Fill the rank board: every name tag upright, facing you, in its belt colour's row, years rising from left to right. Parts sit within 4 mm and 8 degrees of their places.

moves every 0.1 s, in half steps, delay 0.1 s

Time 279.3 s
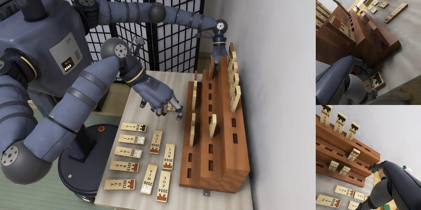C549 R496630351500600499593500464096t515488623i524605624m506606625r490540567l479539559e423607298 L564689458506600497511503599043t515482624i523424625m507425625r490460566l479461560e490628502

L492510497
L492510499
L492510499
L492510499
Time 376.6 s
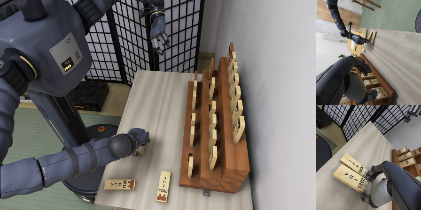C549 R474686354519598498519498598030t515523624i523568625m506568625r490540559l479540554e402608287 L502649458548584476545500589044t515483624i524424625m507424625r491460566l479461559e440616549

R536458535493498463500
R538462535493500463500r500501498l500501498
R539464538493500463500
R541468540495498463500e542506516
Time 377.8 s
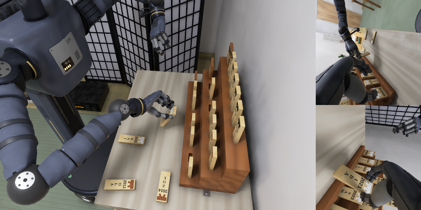C549 R508665381586549488514498599030t515523624i523568625m506568625r490543556l478542551e413638298 L502649458548584476545500589044t515483624i524424625m507424625r491460566l479461559e440616549

R556496536493500461500e526608576
R558500532491498460500e513628599
R555510524491500460500e497630613
R546520514493500463500e491604608
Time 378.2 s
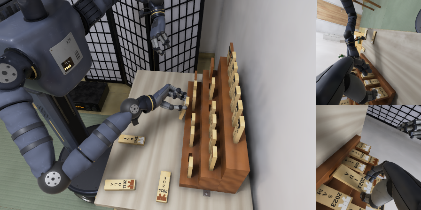C549 R522663388597522487513499599030t515523624i523568625m506568625r490543556l478542551e413664315 L502649458548584476545500589044t515483624i524424625m507424625r491460566l479461559e440616549

R531520506494500471500e497564580
R516516500497502479500e503534551
R505510497497502490500e508514529
Re514502516
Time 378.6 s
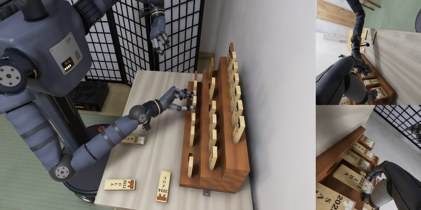C549 R527665389599506487513500599030t515523624i523568625m506568625r490543556l478542551e409673326 L502649458548584476545500589044t515483624i524424625m507424625r491460566l479461559e440616549

hold
hold
R498504500
R498508500
R498510500500500498500e511506522
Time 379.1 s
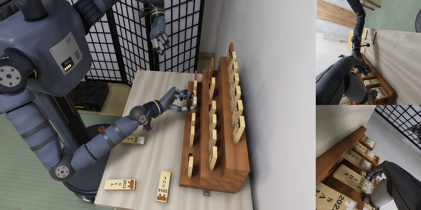C549 R527666389599506486514500599030t515523624i523568625m506568625r490543556l478542551e409674326 L502649458548584476545500589044t515483624i524424625m507424625r491460566l479461559e440616549

R496510499e511508522
R496512499500500500500e512504516
R498512498
R498512500
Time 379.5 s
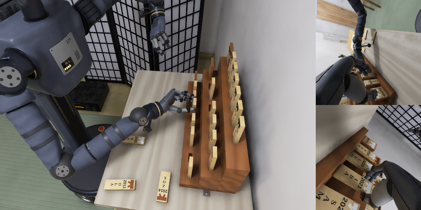C549 R527668389599505486514500599030t515523624i523568625m506568625r490543556l478542551e408675328 L502649458548584476545500589044t515483624i524424625m507424625r491460566l479461559e440616549

R496512499
R496512499
R496512499
R496512499
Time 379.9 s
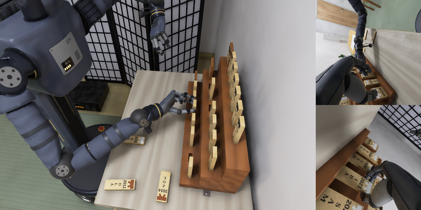C549 R527671389599505487513501599030t515523624i523568625m506568625r490543556l478542551e407676329 L502649458548584476545500589044t515483624i524424625m507424625r491460566l479461559e440616549

R496514497e510504517
R496512497
hold
hold
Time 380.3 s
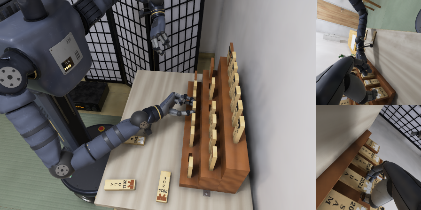C549 R527673389599505486514500599030t515523624i523568625m506568625r490543556l478542551e406677330 L502649458548584476545500589044t515483624i524424625m507424625r491460566l479461559e440616549

Rt501522494i499489497m499490497
R498500500t500507499i500497499m500497499
Rt500499500i500501500m500501500
Rt500498500i500502500m500502500
R494500499t500497500i500503500m500503500e512504518
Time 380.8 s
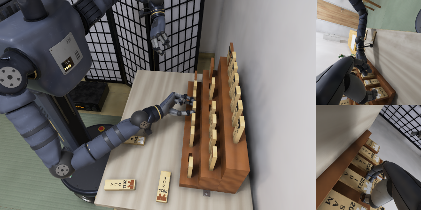C549 R527673389599505486514501599035t515521624i524570625m506571625r490543556l478542551e407677330 L502649458548584476545500589044t515483624i524424625m507424625r491460566l479461559e440616549

R492498499t500496500i500504500m500504500e509506519
R488494500t500496500i500505500m500505500r500499502l500499501e508506517
R482488502r500498506l501498505e502508516
R465478503t500499500r500498504l500498504e489516525
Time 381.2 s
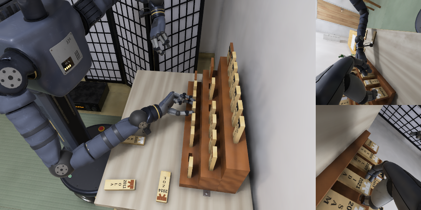C549 R525671390599505487513501599043t515517624i524575625m506575625r490542558l478541552e404679332 L502649458548584476545500589044t515483624i524424625m507424625r491460566l479461559e440616549

R451466505r500499507l501499506e477524537
R438458508r500499505e467532552
R432454509t500501500r500499505l501500504e463534564
R430454509r500500502
